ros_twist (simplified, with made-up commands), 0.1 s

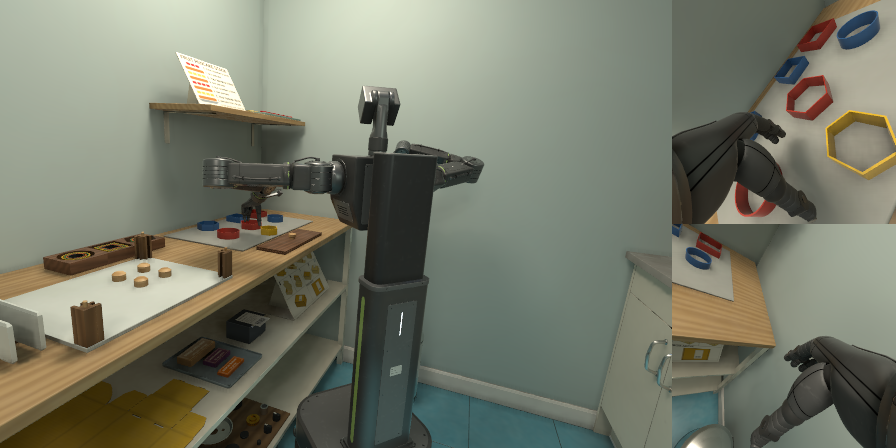R 406 -287 226, 0 0 -100, 100 0 0, 81, tips 13 -10 103, 18 89 104, 3 90 105, -11 90 102, -24 88 86. L 482 313 71, 1 1 -100, -94 -35 -1, 81, tips 13 8 104, 20 -86 105, 5 -87 105, -8 -34 55, -18 -33 50. Base. Camera -983 678 406, 87 -45 -22, -45 -89 6

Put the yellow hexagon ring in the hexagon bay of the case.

right_twist: {linear: {x: 0.002, y: -0.005, z: -0.002}, angular: {x: 0.00, y: 0.00, z: 0.00}}
right_gripper: {position: 0.081}
right_thumb: {thumb_x: 0.000, thumb_y: 0.000, thumb_z: 0.000}
right_index: {index_x: 0.000, index_y: 0.000, index_z: 0.000}
right_middle: {middle_x: 0.000, middle_y: 0.000, middle_z: 0.000}
right_ring: {ring_x: 0.000, ring_y: 0.000, ring_z: 0.000}
right_little: {little_x: 0.000, little_y: 0.000, little_z: 0.000}
left_twist: {linear: {x: 0.042, y: -0.131, z: -0.028}, angular: {x: 0.00, y: 0.00, z: -0.14}}
left_gripper: {position: 0.080}
left_thumb: {thumb_x: 0.000, thumb_y: 0.000, thumb_z: 0.000}
left_index: {index_x: 0.000, index_y: 0.000, index_z: 0.000}
left_middle: {middle_x: 0.000, middle_y: 0.000, middle_z: 0.000}
left_ring: {ring_x: 0.000, ring_y: 0.000, ring_z: 0.000}
left_little: {little_x: 0.000, little_y: 0.000, little_z: 0.000}
cmd_vel: {linear: {x: 0.000, y: 0.000}, angular: {z: 0.00}}
